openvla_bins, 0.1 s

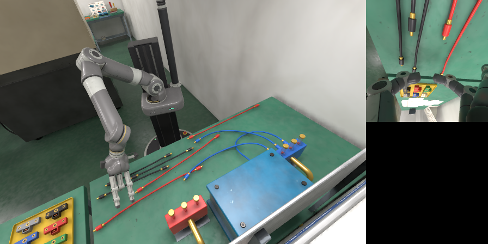R -319 294 787, -20 89 41, 59 44 -67, 26, tips 0 -26 158, 30 124 157, 0 23 160, -30 122 159. Base. Camera 811, -12 -71 -70

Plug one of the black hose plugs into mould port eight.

112 137 132 133 131 136 44 128 128 128 128 128 128 128 128 128 128 128 128 128 128 128
